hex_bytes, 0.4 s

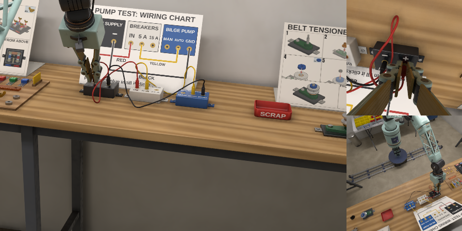R -240 515 1610, 9 86 50, -99 2 13, 11. Camera 586, 3 37 93, 100 -7 0

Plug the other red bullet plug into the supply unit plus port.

86480C881800800800FFF
